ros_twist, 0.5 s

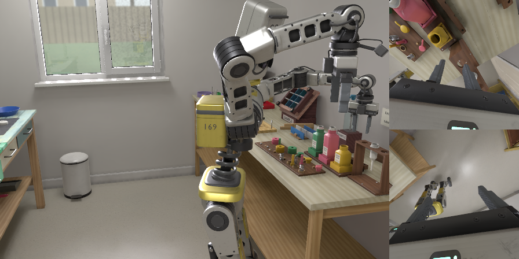R 302 -354 1331, 0 0 -100, 0 -100 0, 110. L 537 299 1076, 0 0 -100, 89 -46 0, 43. Base. Camera 105 -1325 1534, -18 94 -28, 98 18 -1

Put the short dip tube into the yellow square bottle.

right_twist: {linear: {x: 0.000, y: 0.000, z: 0.000}, angular: {x: 0.00, y: 0.00, z: 0.00}}
right_gripper: {position: 0.110}
left_twist: {linear: {x: 0.078, y: -0.141, z: -0.015}, angular: {x: 0.00, y: 0.00, z: 0.00}}
left_gripper: {position: 0.043}
cmd_vel: {linear: {x: 0.000, y: 0.000}, angular: {z: 0.000}}
